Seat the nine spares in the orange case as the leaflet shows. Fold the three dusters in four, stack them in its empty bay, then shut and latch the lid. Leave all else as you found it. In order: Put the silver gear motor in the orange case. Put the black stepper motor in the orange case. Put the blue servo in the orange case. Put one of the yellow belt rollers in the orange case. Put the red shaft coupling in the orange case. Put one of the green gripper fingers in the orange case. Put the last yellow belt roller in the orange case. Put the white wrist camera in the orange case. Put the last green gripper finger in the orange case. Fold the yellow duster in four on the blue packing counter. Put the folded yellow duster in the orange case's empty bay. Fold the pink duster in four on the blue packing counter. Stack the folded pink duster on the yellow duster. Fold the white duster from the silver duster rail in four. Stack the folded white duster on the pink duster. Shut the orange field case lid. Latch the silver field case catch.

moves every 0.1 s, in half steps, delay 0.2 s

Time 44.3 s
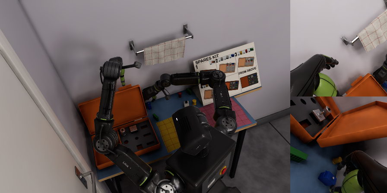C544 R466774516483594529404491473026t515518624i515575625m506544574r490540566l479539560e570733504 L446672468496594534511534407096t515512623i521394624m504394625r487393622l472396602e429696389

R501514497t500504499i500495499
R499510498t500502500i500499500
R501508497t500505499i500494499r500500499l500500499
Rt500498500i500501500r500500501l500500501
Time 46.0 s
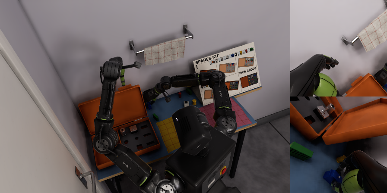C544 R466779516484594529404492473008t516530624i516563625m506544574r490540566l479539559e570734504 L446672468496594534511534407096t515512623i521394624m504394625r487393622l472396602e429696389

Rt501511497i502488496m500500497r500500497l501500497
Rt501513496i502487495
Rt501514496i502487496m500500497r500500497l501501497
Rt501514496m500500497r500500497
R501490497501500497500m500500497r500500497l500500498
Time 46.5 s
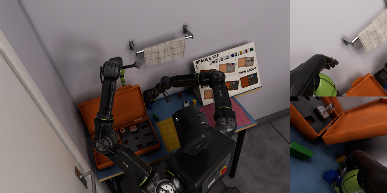C544 R466779516484594529404492473007t516531624i516561625m506544572r490540564l479539557e570734504 L446672468496594534511534407096t515512623i521394624m504394625r487393622l472396602e429696389

R503482496m500500497r500500497l500500498
R512470488503502496500
R527460477502502495500m500500497r500501497l500501498
R543450464
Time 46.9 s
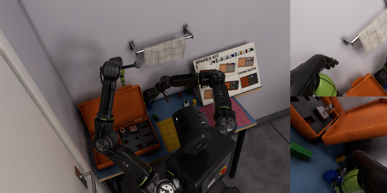C544 R466778516485594530404493473006t515531624i516561625m507544568r490540560l479540554e570733504 L446672468496594534511534407096t515512623i521394624m504394625r487393622l472396602e429696389

R552450456502502499500m500500497l500501498
R549458449502508499500r499501499
R539466446500516500500e530478488
R527476443500524500500m500501499r500501499l500501499e517472490
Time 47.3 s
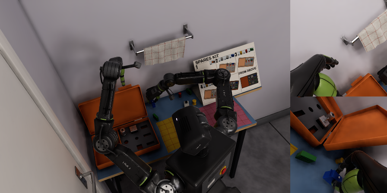C544 R474769510487594531404495474006t515531624i516561625m507544565r490541557l479541552e578730502 L446672468496594534511534407096t515512623i521394624m504394625r487393622l472396602e429696389

R517484441500528500500
R513488439500530500500
R512488439498532501500r499502499
R507488444497532499500
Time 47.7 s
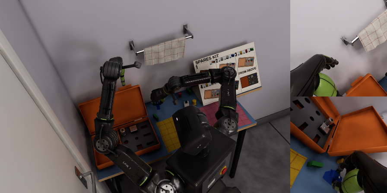C544 R481764498492594533401495490007t516531624i516561625m507545563r490542556l478542551e582725500 L446672468496594534511534407096t515512623i521394624m504394625r487393622l472396602e429696389

R501490451499532498500
R489492463500532500500
R480496472500532500500
R476498476500532500500
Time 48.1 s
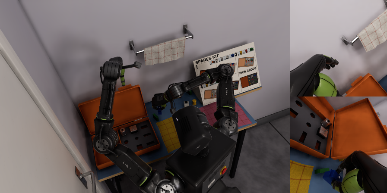C544 R483762487500594533401496513007t516531624i516561625m507545563r490543555l478542550e576719500 L446672468496594534511534407096t515512623i521394624m504394625r487393622l472396602e429696389

R474498477500532500500e431466490
R475496479500532500500
R475496479500532500500
R475498479500532500500
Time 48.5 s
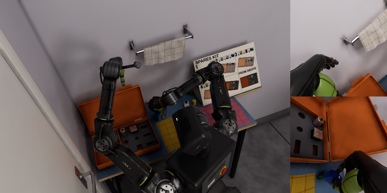C544 R479762482508594532407496537007t516531624i516561625m507545563r489543555l478542550e562713499 L446672468496594534511534407096t515512623i521394624m504394625r487393622l472396602e429696389

R475500479500530500500
R475498481500530500500
R475498481502532499500
R475498481502532499500
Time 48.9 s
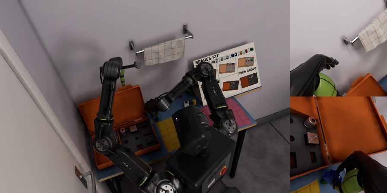C544 R474762478515594529418496558007t515531624i516561625m507545563r489543555l478542550e548708495 L446672468496594534511534407096t515512623i521394624m504394625r487393622l472396602e429696389

R475498481501530502500e442488470
R475500481501532502500e445486468
R475500483500532500500e446482461
R469502490500530500500e449482457
